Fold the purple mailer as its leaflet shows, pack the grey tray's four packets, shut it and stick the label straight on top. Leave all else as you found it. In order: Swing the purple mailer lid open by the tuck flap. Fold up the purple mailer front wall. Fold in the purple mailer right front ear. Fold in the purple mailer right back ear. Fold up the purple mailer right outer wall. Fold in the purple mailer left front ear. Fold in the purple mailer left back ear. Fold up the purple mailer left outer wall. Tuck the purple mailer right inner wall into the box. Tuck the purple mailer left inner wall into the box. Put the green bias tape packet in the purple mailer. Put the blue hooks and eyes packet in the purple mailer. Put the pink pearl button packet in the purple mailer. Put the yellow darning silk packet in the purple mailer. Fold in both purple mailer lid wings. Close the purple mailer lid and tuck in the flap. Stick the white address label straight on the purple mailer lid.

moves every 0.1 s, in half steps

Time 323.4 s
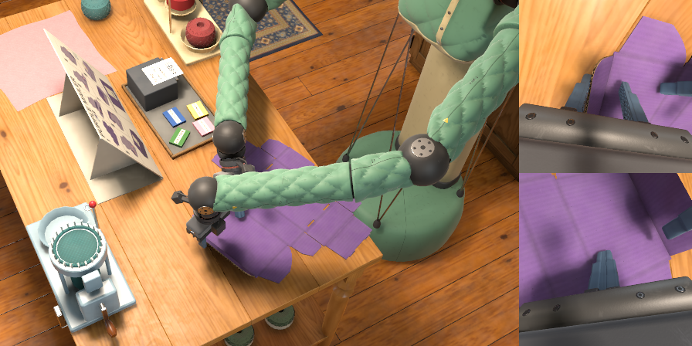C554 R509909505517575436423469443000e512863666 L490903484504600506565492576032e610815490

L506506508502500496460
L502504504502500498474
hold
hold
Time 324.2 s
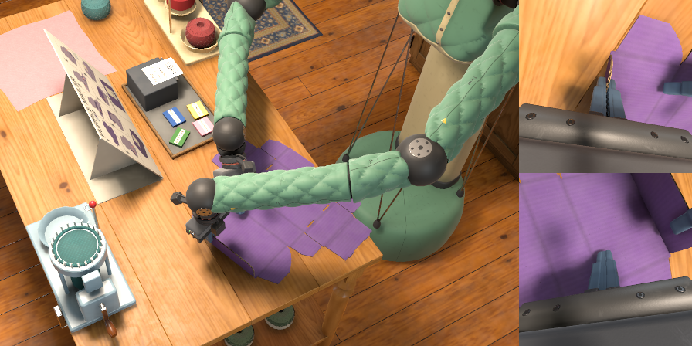C554 R509906508518577439424471442000e511862667 L490903484507599508564489576002e609815491

R514476600516486489518
R516492617517484485500e478480567
R516496615517484485508
R514496618517482483500 L504504502
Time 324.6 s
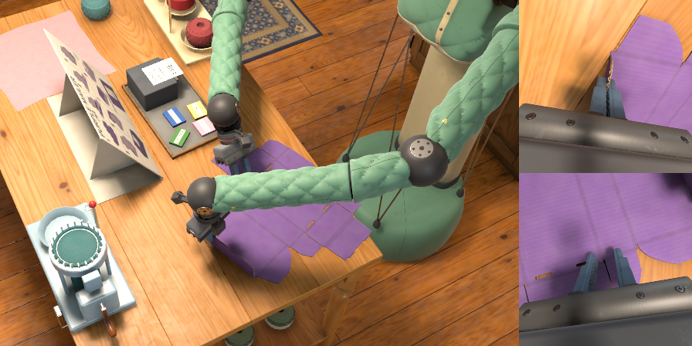C554 R511905528530581449428484432026e506857683 L490903484506600507564491576002e610815490

R516500613517482483504
R514508596516486487500
R513518572512490490500
R509522538508494494500
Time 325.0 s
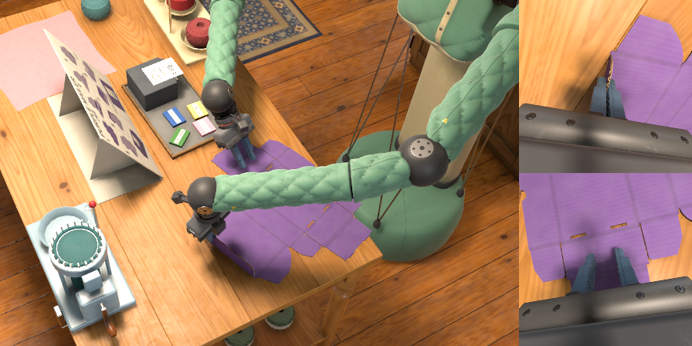C554 R514908550543582462434499424030e505856696 L490903484506600507564491576002e610815490

R505520514
R502518500
R502516500 L504500502
R502518500 L504480502496500504500
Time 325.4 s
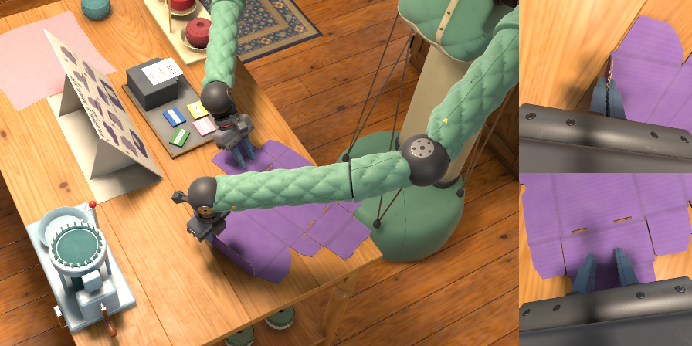C554 R514910550544582463435500424030e505856696 L490903484505600506564492576002e610815490

L504454504494500504500
L510426510492502506500
L517412517490502508500e521456473
L525406527488502510500e531450467
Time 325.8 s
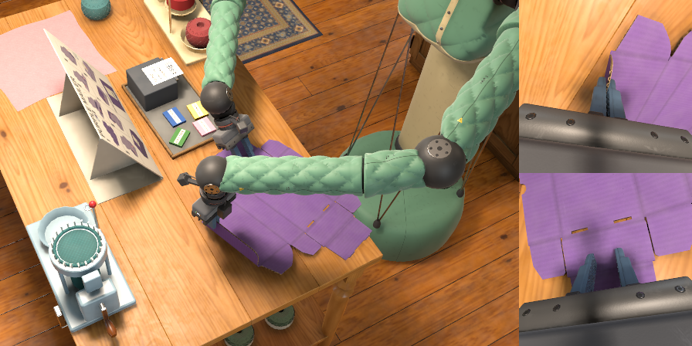C554 R514910550544582462435500424030e505856696 L492888487500600499565501576002e616807483

L531408533488502510500e531452469
L535416539490502510500e535460471
L542418544490502508500
L546426552490502508500
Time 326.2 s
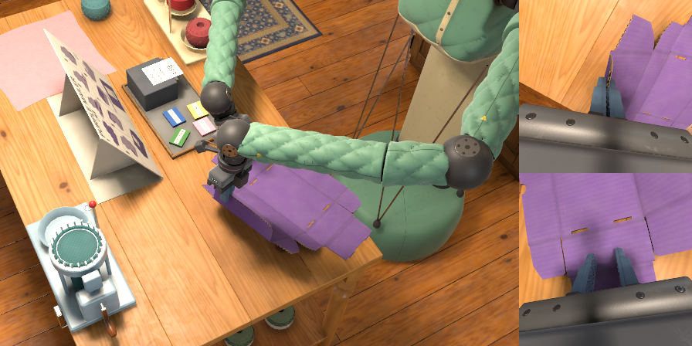C554 R514910550544582463435500424030e505857696 L500870496492599490564513576002e626796475

L550434556490502508500
L556442562490502510500
L558450566490502508500e527476485
L561462568490502508500e520476489
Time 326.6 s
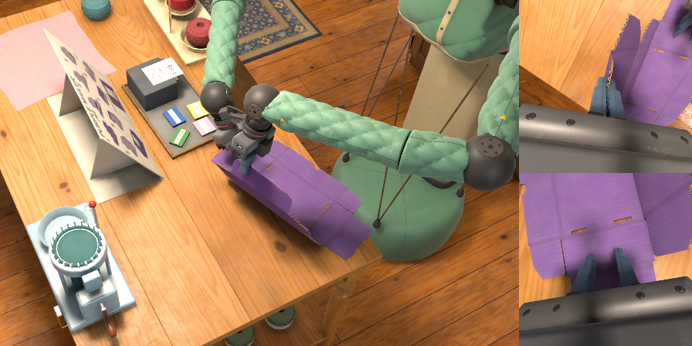C554 R514910550544582463435500424030e505857696 L511859509485597482563524574002e634790470

L565470572490502508500e522486489
L565482574490502508500e518498491
L565492572492502506500e510498496
L567502574492502508500e506502498
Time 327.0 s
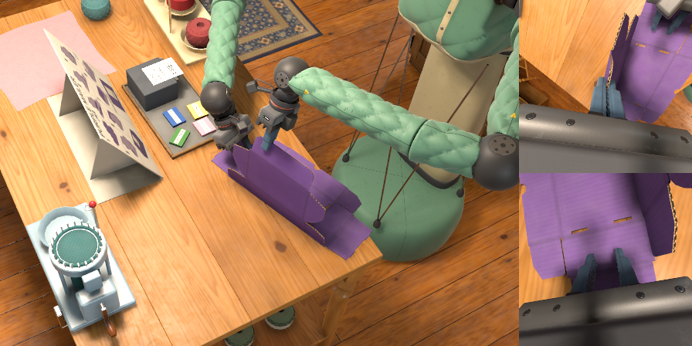C554 R514910550544582463435500424030e505857696 L524856525478594474560534572002e639786468

L567510574492502508500
L567522572492502508500
L563530568492502506500
L558540564492502506500
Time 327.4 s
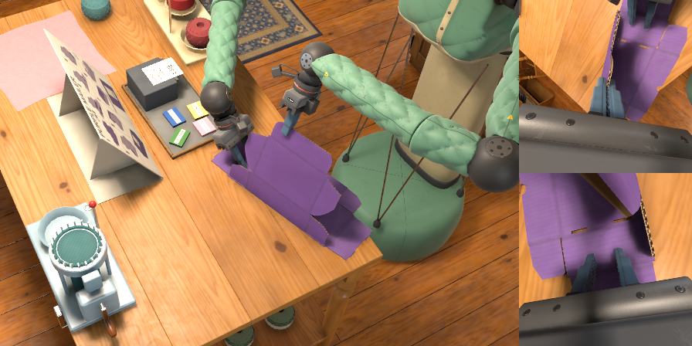C554 R514910550544582463435500424030e505857696 L537860540472590467558544569002e639788468

L554546560490502506500e482534509
L546544548492502506500e482532511
L533534533496502504500e488526508
L521522517498502502500e494518504
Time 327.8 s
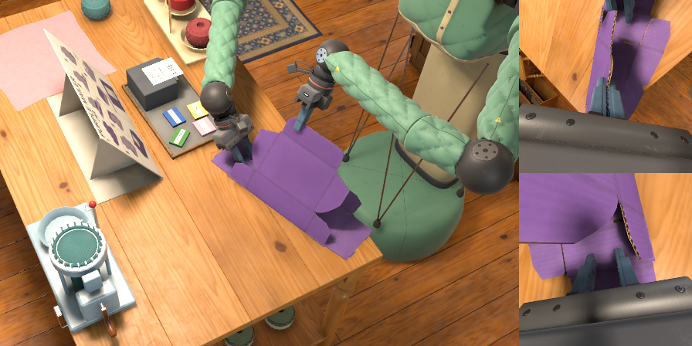C554 R514909550544582463435500424030e506856696 L545868549467586462555550566002e635794470

R502518500502500502500
hold
hold
L483480475514502489500
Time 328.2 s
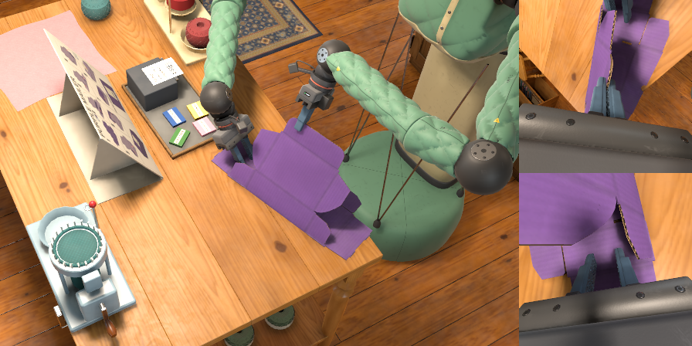C554 R514910550544581463435500424030e506857696 L545868549468587462556550566002e634794471

L462460449523502479500
L450454434529502475500
L449462432529500475500
L447470430529500477500e508490496
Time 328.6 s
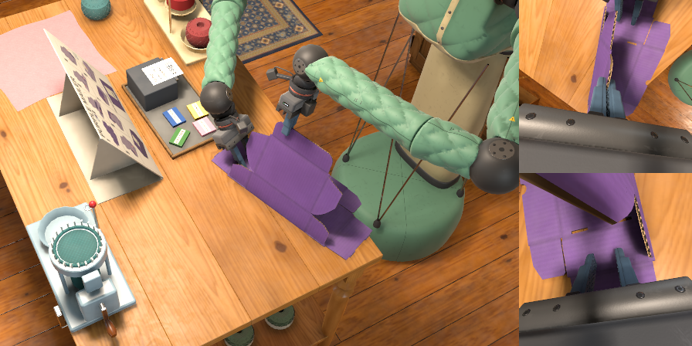C554 R514910550544581463435500424030e506857696 L535859537484597481563525574002e639789468

L443478428529500475500
L443486428529500475500
L443494430531500473500
L443502430531502473500
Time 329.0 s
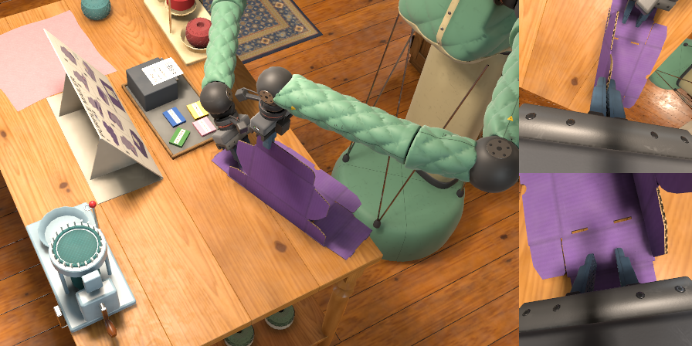C554 R514910550544581463435500424030e505857696 L523855523502600503565496576002e637789469

L443510430533502473500e443530530
L443516430533500471500e431528539
L450522436531500473500
L469516461517502483500
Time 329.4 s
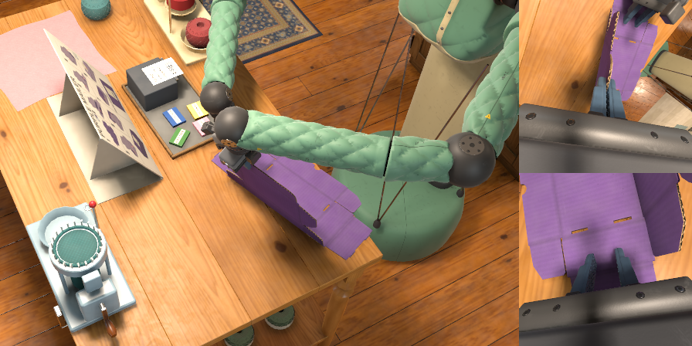C554 R514910550544581463435500424030e505857696 L512857510520595524561469573002e626794475

hold
L504504500500502500500
hold
L502496500500500500500
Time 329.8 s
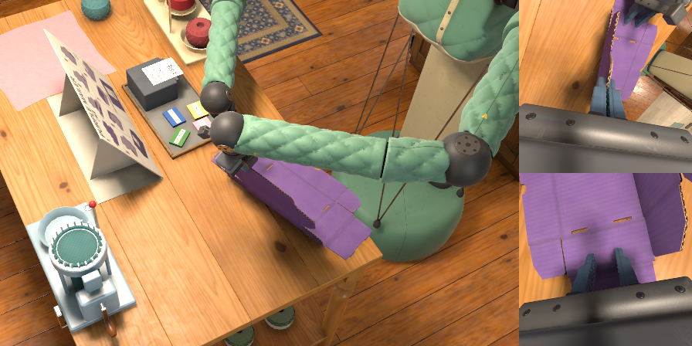C554 R514910550544582463435500424030e505857696 L511858509521594526561467572002e624795476

hold
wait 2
L502498500500500500528
hold
hold
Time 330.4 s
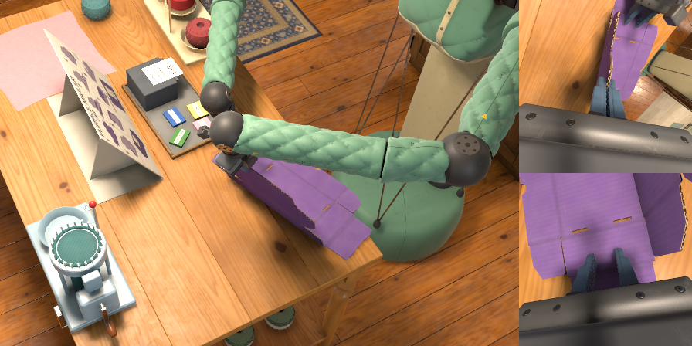C554 R514910550544582463435500424030e505857696 L511858509521594526560467572002e624795476

hold
R502516500 L502496498
R502500502 L494466490502502500500
R502480502502500502497 L485428481
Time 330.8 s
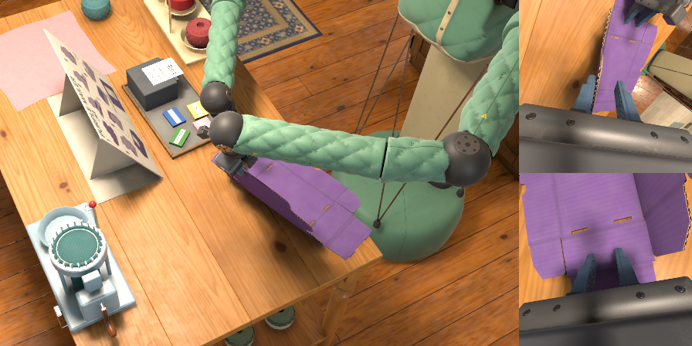C554 R514910550544582463435500424030e505857696 L510857508522594526561466572030e624794476

R510462506502500504500 L517428485498500508500
R522450509504500508493 L572456497493498520495e578486455
R540460513508500512500 L608480502493498528500e620496440
R555476514513500514495 L614492506495498532494e628510445
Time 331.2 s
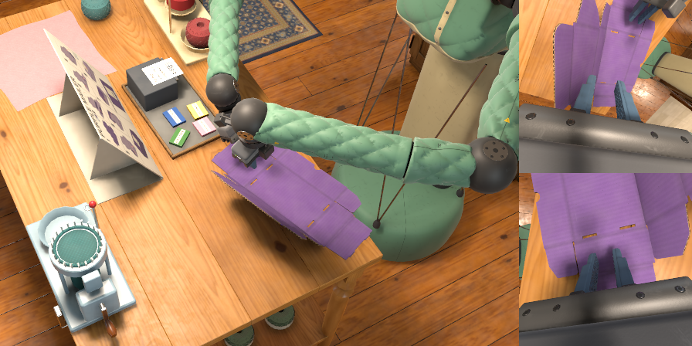C554 R518902552540585466435500424023e503852697 L520845506510597523564476573026e640789467

R559494518513500514500 L593530521499496536500e617538460
R553492518513500516496 L565568538505496540500e607562472
R553498518515500515500 L544600550511496540500e591584485
R555496518515500515495 L530608555515494539500e576588495
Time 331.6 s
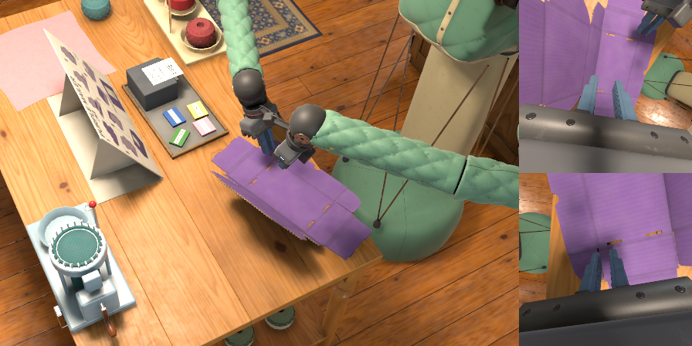C554 R529900555530592474435500424014e502851696 L535857513483595525566493575024e665799460

R559494520515500515500 L520614553515496535500e562586502
R557490520513500514500 L514608544513498530500
R559492520513500514500 L507610536511498522500
R557496520513500516492 L501608526511498516500
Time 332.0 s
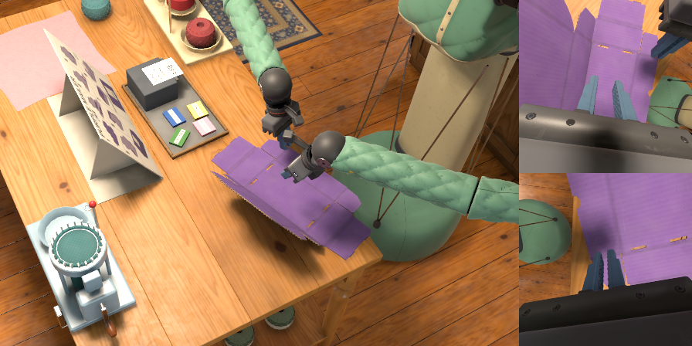C554 R542899559520597483435500424008e501850691 L538880522462587533565500576024e677815461

R557500516515500515500 L497608522510500512500e499568518
R556506510515500515500 L495606520508500512500e495564520
R554514500515498515500 L495590516506500510500e491558520
R548524494513498516500 L500568510e491542516
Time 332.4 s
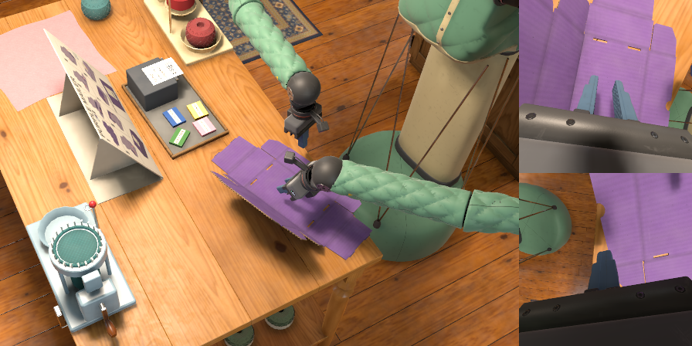C554 R553901561508599493435500424000e502851682 L537902525456581538565500576024e678827465

R544530490513500514500 L502546506
R536530489510500512500 L500528504
R522530491506500508500 L500520502
R506526498 L500518502
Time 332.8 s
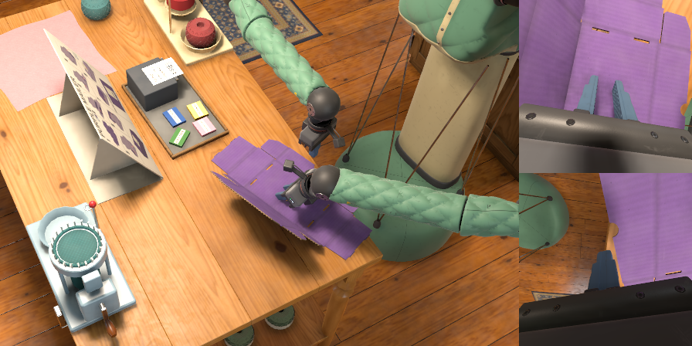C554 R561908558500600500435500424000e505855671 L537910526455581539565500576024e678831466

R498516502 L502518502
hold
hold
L502518502
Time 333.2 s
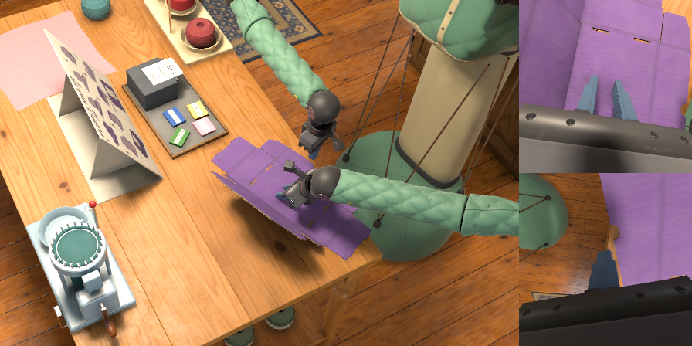C554 R560910558500600500435500424000e506856671 L537910526455580539565500576024e678832466

hold
R498502502
R496510502500498500500 L504518504
R494510498
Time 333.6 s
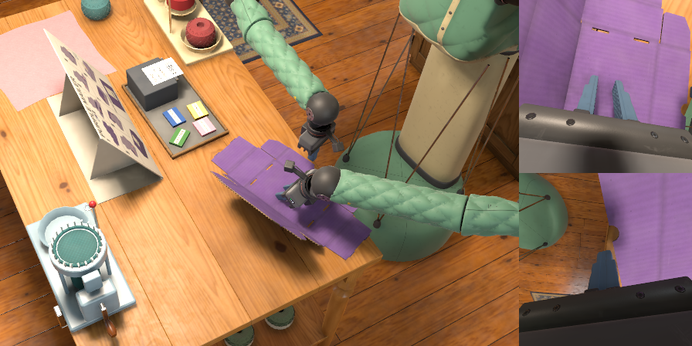C554 R560912558500600500436500423000e506856672 L537910526454580539565500576024e678832466

R492502492 L504518506
R490500490 L506518508
hold
R494492496
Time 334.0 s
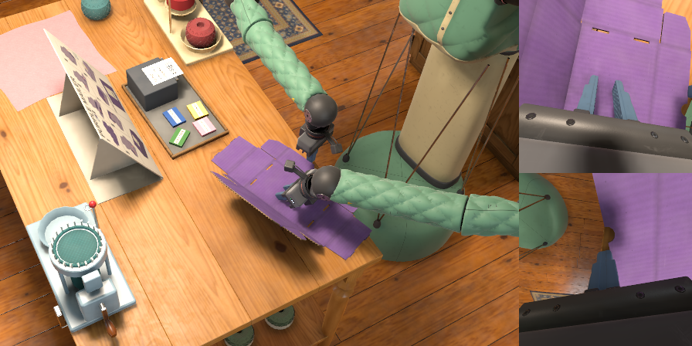C554 R559912557500600501436501423000e506856671 L537910526454580539565501576023e678832466

R492482494
R490474490
R485472487
R483470485 L506518508500500496500
